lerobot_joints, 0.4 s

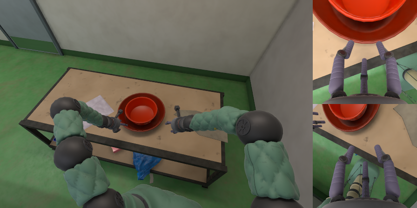R joints -16 30 43 87 111 -1 23, 535 79 300, 33 40 -86, 84 -53 7, 54. L joints 43 50 17 85 85 12 61, 530 438 133, 46 -16 -87, 13 -96 25, 60. Torso joints 243. Camera 47 25 1146, 58 18 -79, 29 -96 0
{"right_j1.pos": -16.2, "right_j2.pos": 30.2, "right_j3.pos": 43.0, "right_j4.pos": 86.6, "right_j5.pos": 110.8, "right_j6.pos": -0.7, "right_j7.pos": 22.7, "right_grip.pos": 53, "left_j1.pos": 43.2, "left_j2.pos": 50.2, "left_j3.pos": 16.7, "left_j4.pos": 85.2, "left_j5.pos": 84.9, "left_j6.pos": 12.3, "left_j7.pos": 60.8, "left_grip.pos": 59, "t1.pos": 242.7}

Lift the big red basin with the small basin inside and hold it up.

{"right_j1.pos": -19.3, "right_j2.pos": 47.9, "right_j3.pos": 17.6, "right_j4.pos": 96.2, "right_j5.pos": 113.0, "right_j6.pos": -3.3, "right_j7.pos": 19.1, "right_grip.pos": 53, "left_j1.pos": 43.0, "left_j2.pos": 51.5, "left_j3.pos": 17.1, "left_j4.pos": 83.4, "left_j5.pos": 85.6, "left_j6.pos": 12.2, "left_j7.pos": 60.4, "left_grip.pos": 59, "t1.pos": 242.7}
